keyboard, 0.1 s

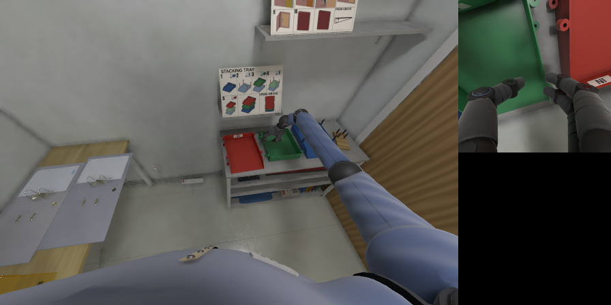R 317 875 836, -13 95 29, -97 -18 17, 36, tips 0 -30 176, 15 29 178, -15 28 178. Base. Camera 979, 0 78 63, 100 0 0

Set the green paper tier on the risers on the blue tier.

> a5 f2 w2 q4 l1
